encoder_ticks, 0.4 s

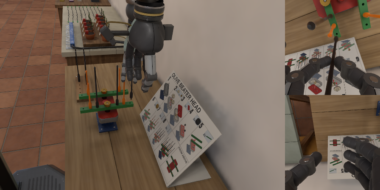R joints 135 52 -134 106 -77 24 46, 505 -357 478, -1 1 -100, 0 100 1, 34, tips 0 -26 145, 23 25 147, 0 26 147, -23 25 147. L joints 96 0 -112 68 -68 17 46, 574 -43 316, -4 -7 -100, 41 91 -8, 2, tips 0 11 144, 23 -78 145, 0 -9 146, -23 -77 145. Torso joints 928. Base. Camera 356 -762 746, 29 76 -59, 95 -30 8
3581,2639,525,3251,1174,2315,2575,34,0,-26,145,23,25,147,0,26,147,-23,25,147,3138,2044,772,2821,1274,2239,2569,2,0,11,144,23,-78,145,0,-9,146,-23,-77,145,928,0,0,2048

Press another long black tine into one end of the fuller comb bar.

3578,2640,524,3252,1177,2313,2576,34,0,-26,145,23,26,147,0,26,147,-23,24,147,3127,2042,751,2824,1299,2234,2577,0,0,5,142,23,-77,145,0,1,142,-23,-78,145,930,0,0,2048
